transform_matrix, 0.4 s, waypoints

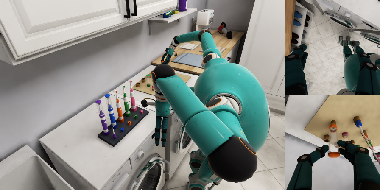R 420 -678 118, 50 28 -82, -52 85 -3, 21, tips 0 -18 146, 12 20 147, -12 21 146. L 246 312 277, 0 1 -100, 0 -100 -1, 126, tips 0 75 145, 12 -74 147, -12 -74 147. Base. Camera 161 804 772, 26 -79 -55, -96 -26 -7
right matrix: -0.688 -0.522 0.504 0.420 -0.444 0.852 0.276 -0.678 -0.574 -0.034 -0.818 0.118; gripper: 0.021; thumb: 0.000 -0.018 0.146; index: 0.012 0.020 0.147; middle: -0.012 0.021 0.146
left matrix: 1.000 0.003 0.000 0.246 0.003 -1.000 0.009 0.312 0.000 -0.009 -1.000 0.277; gripper: 0.126; thumb: 0.000 0.075 0.145; index: 0.012 -0.074 0.147; middle: -0.012 -0.074 0.147
base: 0.000 0.000 0.000

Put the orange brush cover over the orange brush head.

right matrix: -0.686 -0.522 0.507 0.420 -0.439 0.853 0.283 -0.665 -0.580 -0.029 -0.814 0.176; gripper: 0.006; thumb: 0.000 -0.011 0.143; index: 0.012 0.015 0.145; middle: -0.012 0.016 0.145
left matrix: 1.000 0.002 0.000 0.246 0.002 -1.000 0.009 0.312 0.000 -0.009 -1.000 0.277
